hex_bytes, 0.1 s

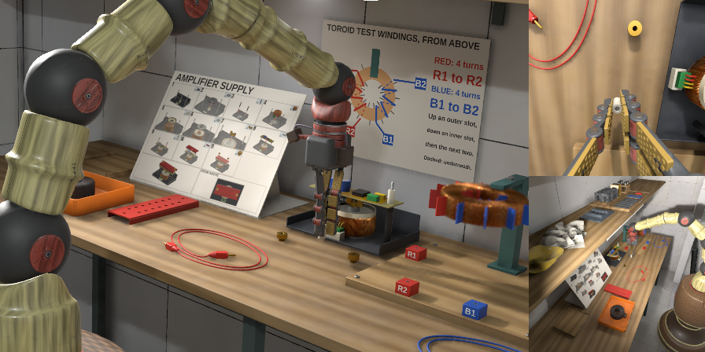R 143 518 1632, 0 100 -1, 56 0 83, 10. Base. Camera 585, 1 25 97, 100 -6 0

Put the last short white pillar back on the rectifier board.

8459067408027FD794F2E800800800
